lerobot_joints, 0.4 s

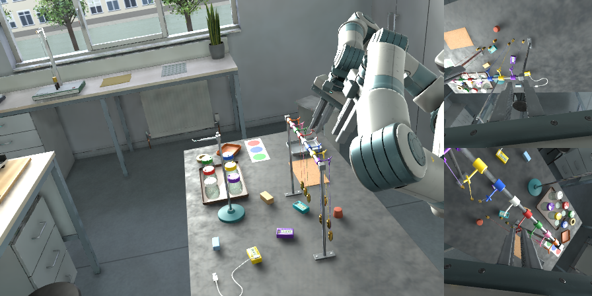R joints 131 13 -89 111 -73 93 32, 484 18 369, 42 -7 -90, 82 -40 41, 13. L joints 146 49 -83 128 126 -99 -67, 374 214 448, 41 -4 -91, -44 87 -23, 24. Torso joints 614. Base. Camera 219 1144 932, 43 -77 -46, -90 -41 -15
{"right_j1.pos": 131.2, "right_j2.pos": 12.9, "right_j3.pos": -88.7, "right_j4.pos": 111.4, "right_j5.pos": -73.0, "right_j6.pos": 92.9, "right_j7.pos": 32.0, "right_grip.pos": 10, "left_j1.pos": 145.9, "left_j2.pos": 49.2, "left_j3.pos": -82.8, "left_j4.pos": 127.6, "left_j5.pos": 125.8, "left_j6.pos": -98.8, "left_j7.pos": -67.0, "left_grip.pos": 18, "t1.pos": 614.0, "forward.pos": 0.0, "left.pos": 0.0, "turn_left.pos": 0.0}

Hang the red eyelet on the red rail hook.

{"right_j1.pos": 130.3, "right_j2.pos": 12.3, "right_j3.pos": -89.4, "right_j4.pos": 111.2, "right_j5.pos": -74.3, "right_j6.pos": 92.2, "right_j7.pos": 32.3, "right_grip.pos": 6, "left_j1.pos": 145.9, "left_j2.pos": 49.2, "left_j3.pos": -82.8, "left_j4.pos": 127.6, "left_j5.pos": 125.8, "left_j6.pos": -98.8, "left_j7.pos": -66.9, "left_grip.pos": 18, "t1.pos": 614.0, "forward.pos": 0.0, "left.pos": 0.0, "turn_left.pos": 0.0}
